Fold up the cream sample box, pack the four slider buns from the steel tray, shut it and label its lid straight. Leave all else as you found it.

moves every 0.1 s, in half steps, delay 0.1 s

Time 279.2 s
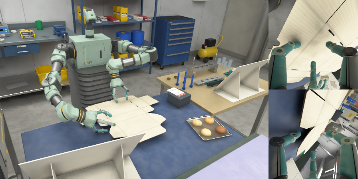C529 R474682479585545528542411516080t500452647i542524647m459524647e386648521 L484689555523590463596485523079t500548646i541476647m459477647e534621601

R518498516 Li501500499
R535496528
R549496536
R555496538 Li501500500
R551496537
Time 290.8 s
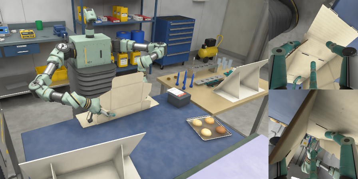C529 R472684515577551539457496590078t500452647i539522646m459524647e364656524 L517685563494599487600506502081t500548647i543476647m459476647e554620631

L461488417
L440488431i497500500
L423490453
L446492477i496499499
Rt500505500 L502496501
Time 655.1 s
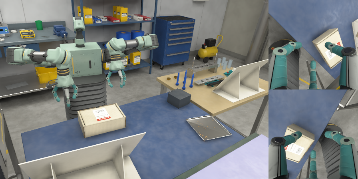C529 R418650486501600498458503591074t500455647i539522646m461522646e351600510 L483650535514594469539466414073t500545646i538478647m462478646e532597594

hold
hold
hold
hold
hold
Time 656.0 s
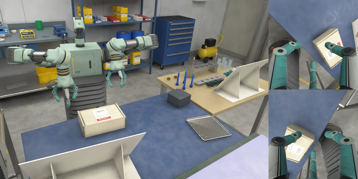C529 R418650486501600498458503591074t500455647i539522646m461522646e351600510 L483650535514594469539466414073t500545646i538478647m462478646e532597594

done
